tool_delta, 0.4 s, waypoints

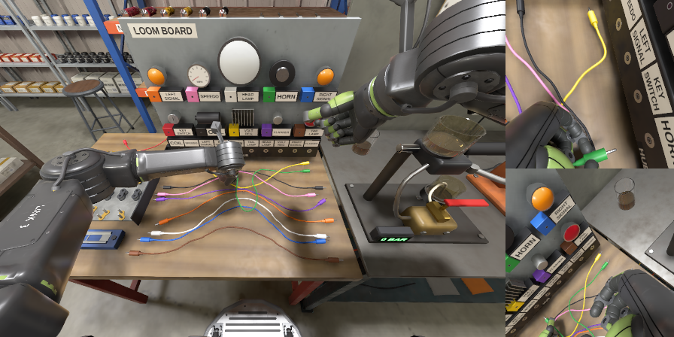R 112 211 317, -74 57 35, 66 56 50, 11, tips 18 28 106, 17 65 107, 6 44 74, -10 40 66, -21 39 60. L -53 489 461, 47 61 63, 79 -62 1, 1, tips 18 -35 106, 18 -57 108, 7 -45 63, -10 -43 56, -22 -42 50. Base. Head 0 47. Camera 529, 0 73 68, 100 0 0

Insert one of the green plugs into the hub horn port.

R500499501500500500501t499499500i500501500m500499501r500500500l500500500 L524498527496501498499t501488494i502511493m500500500r500500500l500500500 E501500
